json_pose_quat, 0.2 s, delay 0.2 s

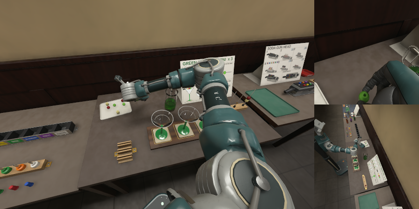R 600 -268 935, 42 9 -90, 21 -98 0, 7, tips 16 32 124, 15 62 125, 7 45 63, -10 43 56, -22 42 51. Base. Head -38 46. Camera 118 -54 1413, 55 -42 -72, -61 -79 0
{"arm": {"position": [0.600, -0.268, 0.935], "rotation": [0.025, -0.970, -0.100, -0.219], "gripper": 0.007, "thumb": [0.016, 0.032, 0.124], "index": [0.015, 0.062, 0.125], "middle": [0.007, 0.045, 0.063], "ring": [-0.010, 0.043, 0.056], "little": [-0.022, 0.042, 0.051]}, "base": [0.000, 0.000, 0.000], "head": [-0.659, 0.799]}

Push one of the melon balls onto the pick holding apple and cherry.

{"arm": {"position": [0.544, -0.342, 0.990], "rotation": [0.020, -0.972, -0.080, -0.219], "gripper": 0.000, "thumb": [0.016, 0.045, 0.120], "index": [0.017, 0.049, 0.121], "middle": [0.007, 0.045, 0.062], "little": [-0.021, 0.041, 0.052]}, "head": [-0.656, 0.799]}
